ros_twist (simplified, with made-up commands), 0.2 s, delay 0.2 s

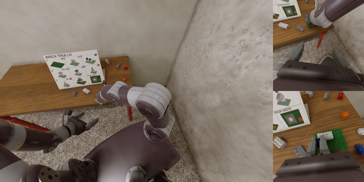R 551 -74 65, 70 -30 -64, -40 -92 -1, 14. L 324 100 187, 43 -61 -66, -82 -58 0, 94. Base. Camera 2 -36 779, 48 -28 -83, -51 -86 0

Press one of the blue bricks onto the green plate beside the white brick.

right_twist: {linear: {x: 0.006, y: -0.007, z: -0.051}, angular: {x: 0.00, y: 0.00, z: 0.04}}
right_gripper: {position: 0.000}
left_twist: {linear: {x: 0.000, y: 0.000, z: 0.000}, angular: {x: 0.00, y: 0.00, z: 0.00}}
left_gripper: {position: 0.094}
cmd_vel: {linear: {x: 0.000, y: 0.000}, angular: {z: 0.00}}
